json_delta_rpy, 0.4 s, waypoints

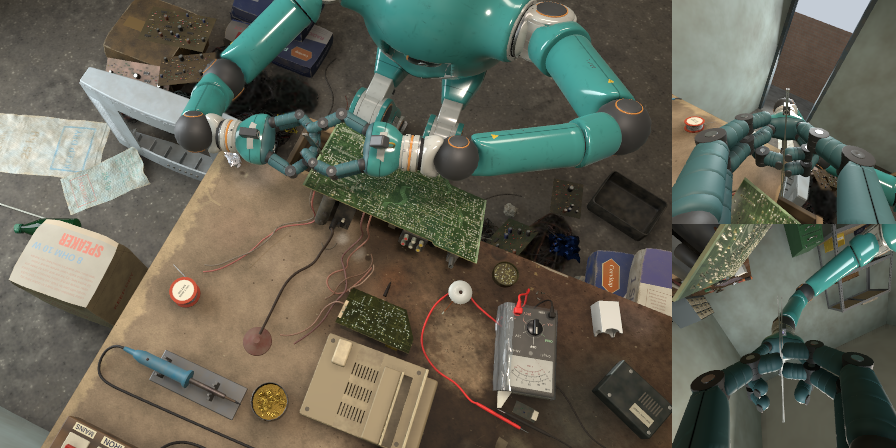R 586 -49 894, -22 97 11, -93 -24 28, 0, tips 0 -10 129, 12 6 130, -12 4 130. L 605 -50 936, 24 -97 -8, -92 -25 31, 28, tips 0 23 146, 12 -22 147, -12 -22 147. Camera 1040 192 1766, -35 -16 -92, -41 91 -1

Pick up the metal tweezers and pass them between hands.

{"right": {"position": {"x": 0.0, "y": -0.3, "z": -0.1}, "thumb": {"thumb_x": 0.0, "thumb_y": 3.8, "thumb_z": -2.5}, "index": {"index_x": 0.0, "index_y": -3.4, "index_z": -1.7}, "middle": {"middle_x": 0.0, "middle_y": -4.1, "middle_z": -2.1}}, "left": {"position": {"x": 0.4, "y": 0.9, "z": 0.0}, "rotation": {"roll": 0.0, "pitch": 0.0, "yaw": 0.1}, "grip": 0.13, "thumb": {"thumb_x": 0.0, "thumb_y": -6.6, "thumb_z": 0.0}, "index": {"index_x": 0.0, "index_y": 6.4, "index_z": 0.0}, "middle": {"middle_x": 0.0, "middle_y": 6.4, "middle_z": 0.0}}}
